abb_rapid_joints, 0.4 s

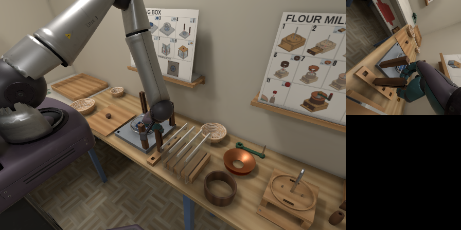R joints 7 64 -20 116 -80 -61 -31, 432 -33 166, 43 -1 -90, 2 100 0, 30, tips 15 24 124, 23 69 125, 6 69 125, -10 40 66, -22 39 60. Torso joints 964. Base. Camera -16 -493 702, 63 51 -59, 59 -80 -6
MoveAbsJ [7.3,63.8,-19.8,115.7,-79.8,-60.7,-31.3], vmax, fine, tool0;
g_MoveTo 29.9;
Set_thumb [14.9,24.4,124.1];
Set_index [23.5,69.2,125.3];
Set_middle [6.0,69.3,125.4];
Set_ring [-10.0,40.1,66.2];
Set_little [-21.7,39.0,59.6];
Set_torso [963.6];
Set_base [0.0,0.0,0.0];

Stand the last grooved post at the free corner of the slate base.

MoveAbsJ [7.2,63.9,-19.8,115.7,-79.7,-60.7,-31.3], vmax, fine, tool0;
g_MoveTo 18.2;
Set_thumb [15.0,30.1,124.1];
Set_index [23.5,61.9,125.3];
Set_middle [6.0,61.9,125.5];
Set_ring [-10.1,39.9,66.3];
Set_little [-21.2,38.4,59.6];
Set_base [0.0,-0.1,0.0];
